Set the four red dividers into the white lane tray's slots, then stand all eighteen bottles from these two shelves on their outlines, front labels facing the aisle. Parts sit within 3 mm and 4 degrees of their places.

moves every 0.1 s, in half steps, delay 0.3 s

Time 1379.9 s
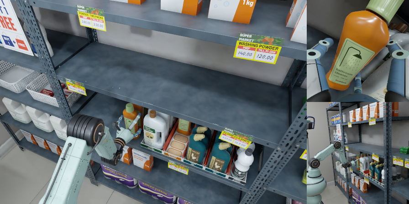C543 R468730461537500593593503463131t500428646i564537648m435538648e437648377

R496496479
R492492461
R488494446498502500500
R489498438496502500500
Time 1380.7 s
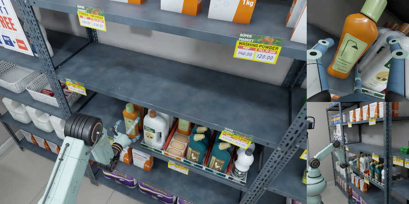C543 R465729450538502593593502462141t500429646i571541647m429541647e437644374

R579504438498506502500
R581506440496506502500
R581506442496508502500
R583506441498508502500
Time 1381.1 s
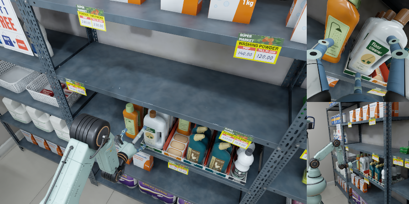C543 R477730434541508591591502459141t500429646i571541647m429541647e446640368

R583504443498506500500
R581504442498506500500
R583506441498508502500
R583506443498508502500
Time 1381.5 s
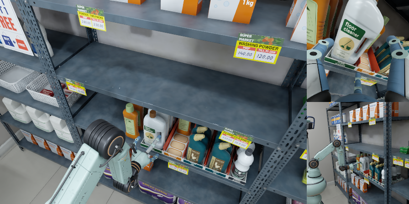C543 R495732421545511589589502454141t500429646i571541647m429541647e459639359

R583506443498506502500
R583504443496506502500
R585504445496508500500
R584504449496508502500
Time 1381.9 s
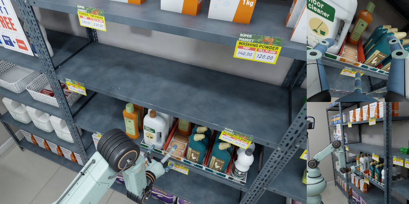C543 R511733410549512586587501451141t500429646i571541647m429541647e471640349

R581504457493506505500
R578504466489506507500
R562502485487504507500
R540500502487502505500
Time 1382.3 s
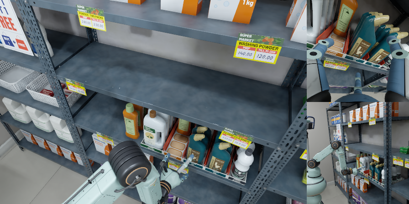C543 R532734396553515583584501446141t500429646i571541647m429541647e479640338

R519500506492502503500
hold
hold
hold
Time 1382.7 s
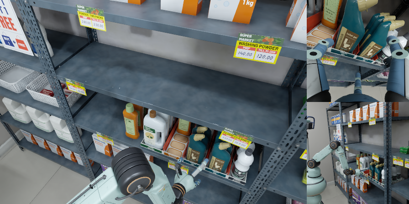C543 R545735391555524580583500444141t500429646i571541647m429541647e481639333

Rt500485497i495497500m503498500
Rt500484497i483491505m516491505
Rt500485496i483490505m516490505
Rt500488496i483490504m516491504
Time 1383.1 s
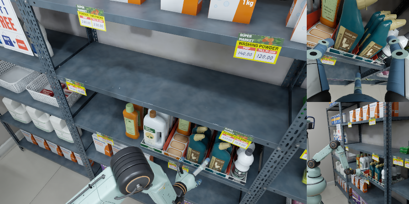C543 R546735392555526579582499443141t500429646i571541647m429541647e481639333

Rt500491496i489493501m511494501
Ri492496500m508495500
Rt500498499i494497499m507496499
Ri494497499m507496499
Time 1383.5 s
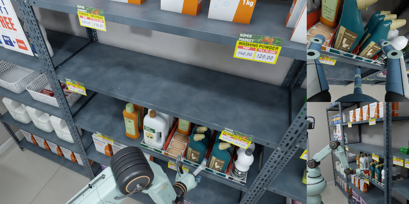C543 R546735392555526579582499443127t500409642i552530652m446531651e481639333

Ri495497498m506496498
Ri495497498m506496498
Ri495497498m506497498
Ri494497497m506497497
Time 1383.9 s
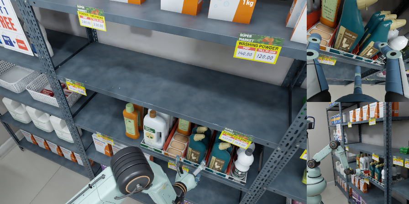C543 R546735392555526579582499443116t500405640i544526651m455526650e481639333

R502500502t500499500
R510500517
R518500536t500498499
R525502549
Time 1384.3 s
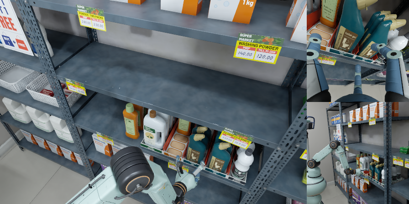C543 R546735392555526579582499443105t500405640i537522648m462522648e481639333

R528500553502500502500
R531500552
R527500545500500500500t500499500
R526500539
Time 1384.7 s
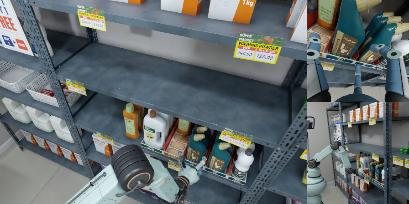C543 R551735400555526580582500443104t500403639i536521647m464521647e481641336

R525502533
R519504524
R514506516
R509504509
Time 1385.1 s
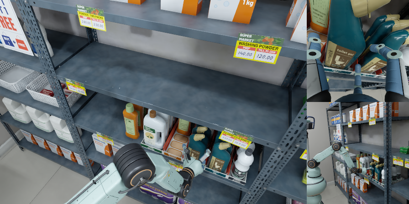C543 R557735410555526580582500443105t500402639i536521647m464521647e481645341

Rt500499499
Rt500497497
Rt500494495
Rt500498498
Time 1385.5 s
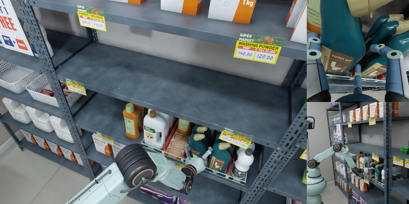C543 R560736413555526580582500443105t500401639i536521647m464521647e482648342

Rt500502502
Rt500505504i489493501m511493501
hold
Ri488493501m512493501
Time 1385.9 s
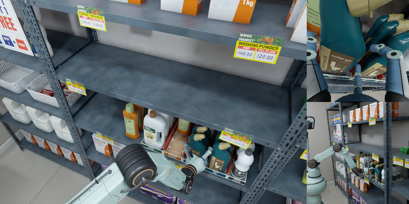C543 R560736413555526580582500443108t500397635i536521647m464521647e482648342

Ri489494499m511494499
Rt500498499
Rt500496497i495497499
Rm507495499
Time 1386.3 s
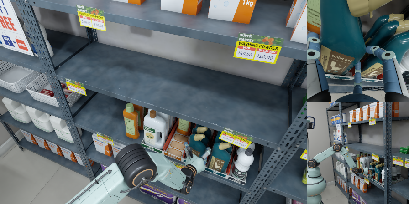C543 R560736413555526580582500443088t500401638i525514648m475514648e482648342

Rt500497498m508494498
Rt500501501m509493497
Rt500504503m508493497
Rt500506503m504495497
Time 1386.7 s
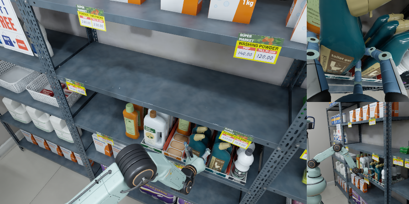C543 R560736413555526580582500443081t500398636i518511647m481511647e482648342

Rt500505503m500496498
Rt500502501m497496497
Rt500521509m495496498
Rt500525510m494496498
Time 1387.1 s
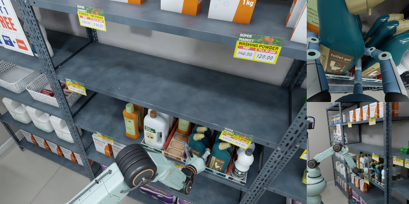C543 R560736413555526580582500443077t500400637i518511647m485510646e482648342

Rm494496500
Ri500497500m496492501
Ri502492499m498487501
Ri503487498m501482500
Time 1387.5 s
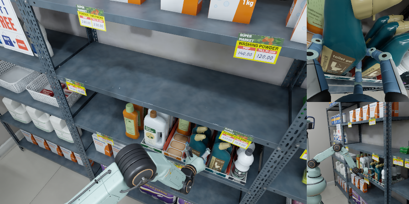C543 R559736413555526580582500443075t500410642i517514647m480514646e482648342

Ri503484497m502480499
hold
Ri499498499m500498498
Ri496499498m496499497
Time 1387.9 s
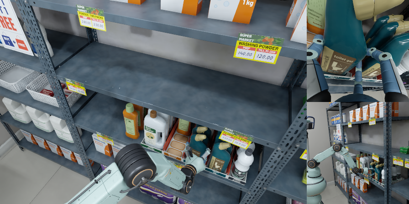C543 R559736413555526580582500443074t500410641i519513647m481513648e482648342

Ri494499498m491499498
Ri494494496m492494497
Ri494489496m495488496
Rt500520506i495485495m499483496
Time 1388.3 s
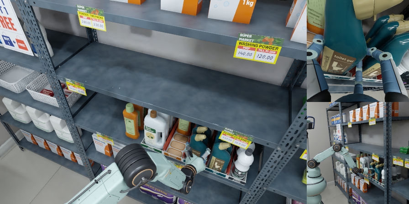C543 R559736413555526580583500444075t500412642i519515647m481515647e482648342

Rt500528508i497481495m504480497
hold
Rt500518506i502494500m506494501
Rt500525508i502492499m508491499
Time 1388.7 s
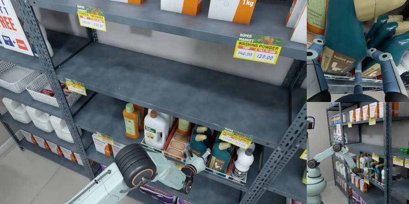C543 R559736413555526580582500443075t500412642i517514646m478514646e482648342

Rt500530509i502488499m510487498
Ri500484497m510482495
Rt500530508i496480494m509477491
Rt500530508i493478493m506478493
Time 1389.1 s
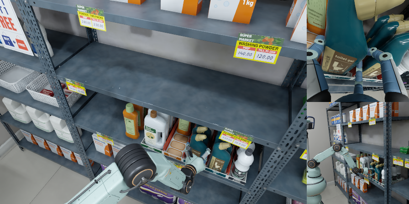C543 R559736413554526580582501443074t500414643i520515648m481516649e482648342

hold
hold
R502492500
R502486500
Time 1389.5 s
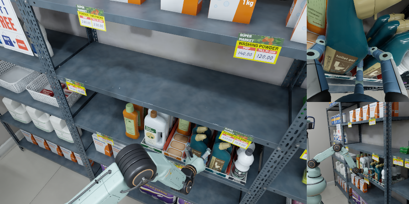C543 R560736413555526580582500443074t500415644i522515649m483517649e482648342

Rt500510502m499493497
Rt500514503m496488496
R498494500t500520504m494485496
Rt500527508m497484495
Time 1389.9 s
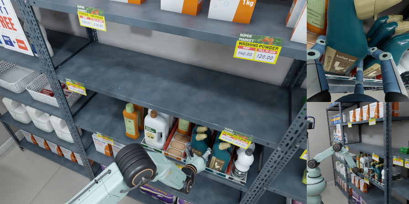C543 R560735413555526579582500443074t500416644i521515649m483517649e482647342

Rt500528509m502481494
Rt500525509m507479493
R500498498502500502500m509477492
hold
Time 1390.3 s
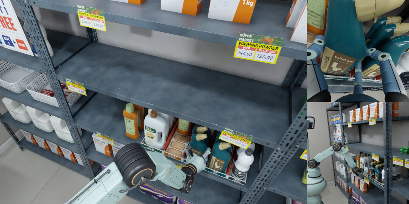C543 R560734413555526579582499443074t500414642i517514648m477515647e482647342

hold
R498498500
hold
R498494500
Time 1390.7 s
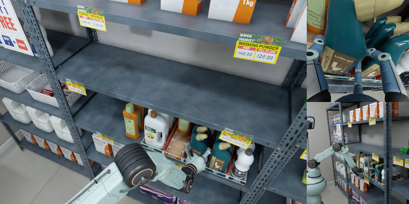C543 R560734413555526580582500443074t500412642i517514648m478514647e482647342

R498488498500500500500
R494480497500500498500
R492474495500500496500
R491464493500500496500
R487454489500500496500
R475454485
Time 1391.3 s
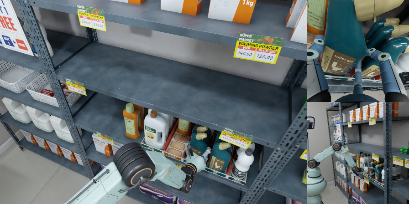C543 R559732413555526579582499443074t500412642i517514648m478514647e481645342

R465458488
R448466498500498500500
R433474507
R418486511502498500500
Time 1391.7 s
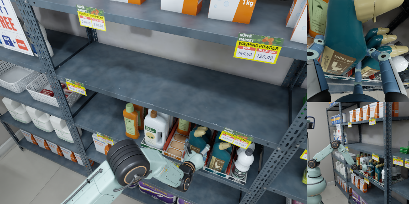C543 R556724410556524579582496443074t500412642i517514648m478514647e477638339

R412494514502498500500
R410500516500496502500
R409502518
R411504518
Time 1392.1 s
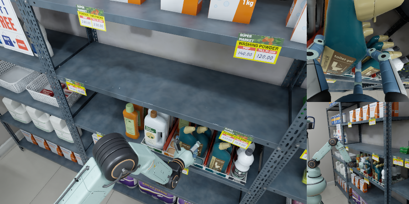C543 R542719411555524580583496444074t500412642i517514648m478514647e468630339

R417504519502498500500
R423506520
R425506522
R427504526500498502500
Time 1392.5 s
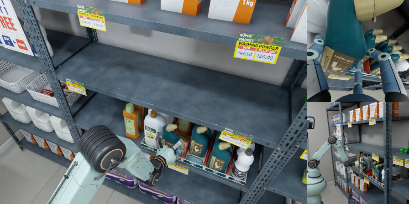C543 R522719415554524581584496445074t500412642i517514648m478514647e459626343

R426504530
R426504532502498500500
R426504534502498500500
R426506534
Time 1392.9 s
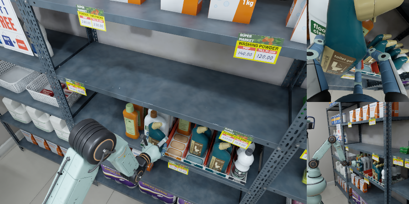C543 R505721421553524581584496446074t500412642i517514648m478514647e452625348

R424506536500498502500
R417504539
R411504545502498500500
R404506548
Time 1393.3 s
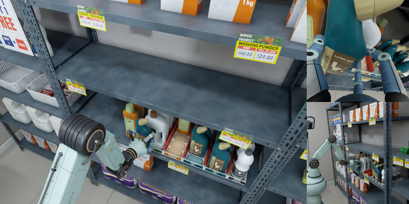C543 R489722428552523582585496447074t500412642i517514648m478514647e443625355

R402508552500498502500
R408506552
R413506557502498502500
R423506564
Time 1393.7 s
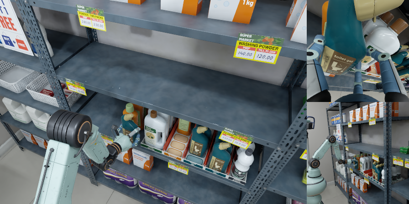C543 R470724438552523583585496448074t500412642i517514648m478514647e431627362

R432504571
R441504580
R446506591
R449506597500496500500
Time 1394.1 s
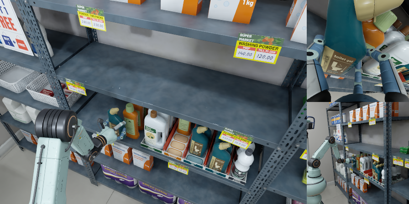C543 R451726451551523583586497448074t500412642i517514648m478514647e419631368

R451504599
R453502597502498502500
R453502597
R453504597
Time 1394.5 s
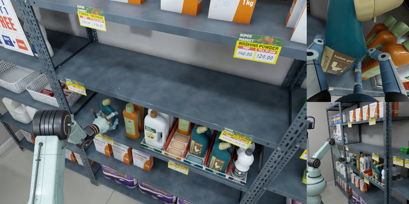C543 R439728471550524583586496449074t500412642i517514648m478514647e411639375

R455504600
R455502598
R458502594
R465504577
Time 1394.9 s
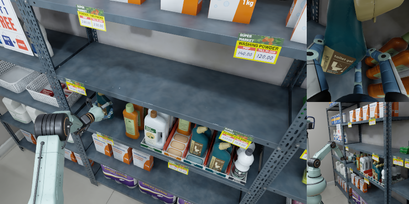C543 R428729493550524583586496449074t500412642i517514648m478514647e405652382

R476508556
R489512531
R499518510
R504520502
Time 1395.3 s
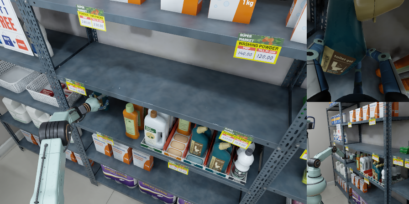C543 R419730513550524583586496449074t500412642i517514648m478514647e400670389

R504520500
R502510500
R500504498
hold
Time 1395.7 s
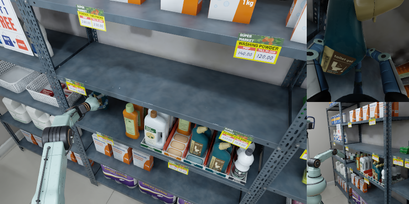C543 R417735518550523583586496449074t500412642i517514648m478514647e399679390

hold
hold
hold
hold
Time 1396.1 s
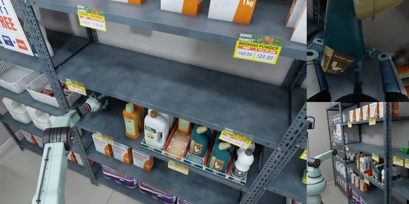C543 R417736518550523584586497449074t500411642i518513648m479513647e399680390

Rt500489495i512507500m488507500
Rt500486493i510505499m490505499
Rt500483489i509504498m491505498
R500502500498500498500t500485489i511506499m489506499
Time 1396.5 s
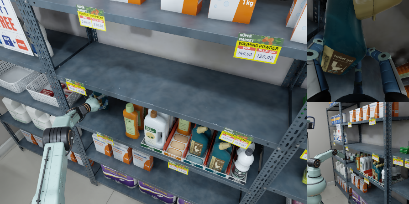C543 R417736518550523584586497449074t500411642i518513648m479513647e399680390

Rt500493495i507503500m494503500
Rt500501501i504502500m497501501
Rt500505505m501499501
Rt500505504i500499500
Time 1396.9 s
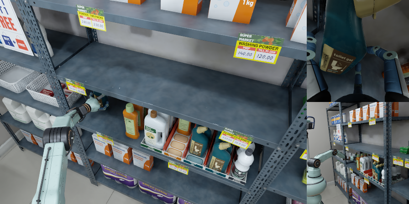C543 R418736517550523583586496449101t500393632i528518646m469518645e399680390

Rt500504503
Rt500504502
hold
hold
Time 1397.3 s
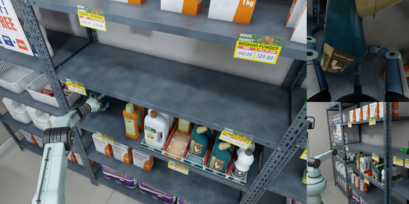C543 R417737517550523583586496449105t500395634i532519647m467520646e399680390

R490500481t500499500
R480500460
R477498451500500496500
R479498453497498492500
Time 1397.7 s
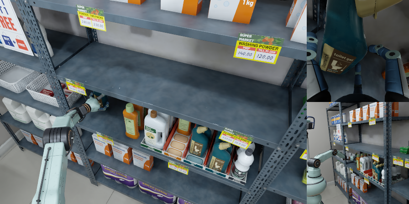C543 R417736517550523583586496449102t500399636i533519647m467519646e399680390

R488500460491496487500
R498500464488496479500
R506498462487494472500
R512498461485494470500
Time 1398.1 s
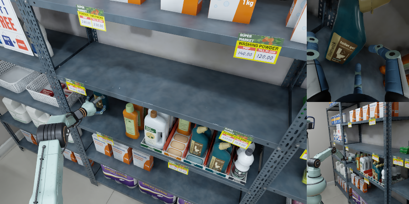C543 R413736508550522584587493451103t500397636i533519647m467519646e397670388

R518494462485494468500
R522496462483494468500
R526496461483494468500
R528496461485494468500
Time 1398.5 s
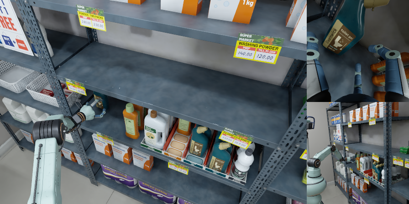C543 R414736499550521584585472456103t500397636i533519647m467519646e397663386

R528496461483494468500
R528496461483494468500
R531496459483494468500
R530496461483496468500
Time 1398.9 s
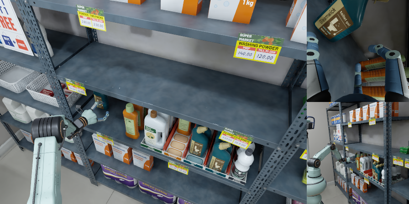C543 R419735491550518584577447465103t500397636i533519647m467519646e399657384

R530494461485496468500
R530496461485496470500
R530496461483496470500
R530496461483496468500
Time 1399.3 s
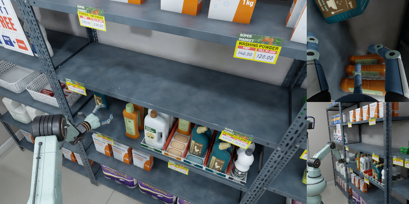C543 R425734482551517584563426477103t500397636i533519647m467519646e403652382

R530496461483496468500
R530494463485496468500
R530496463485496468500
R530498461483496468500
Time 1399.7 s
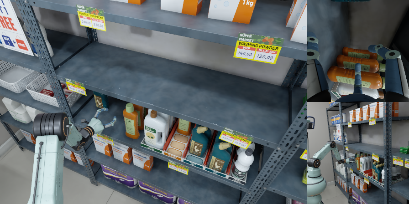C543 R432733473552515584544411489103t500397636i533519647m467519646e406648380

R530496463483496468500
R530496463483496468500
R530496463483496468500
R532496463485498468500
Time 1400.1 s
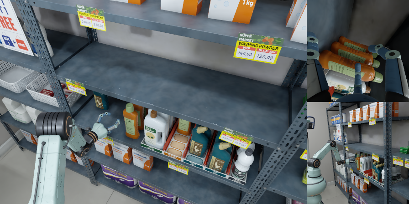C543 R439732464552513585520402502103t500397636i533519647m467519646e410645379

R532496465485498468500
R530496465483496468500
R530496465483496468500
R532498463483498468500
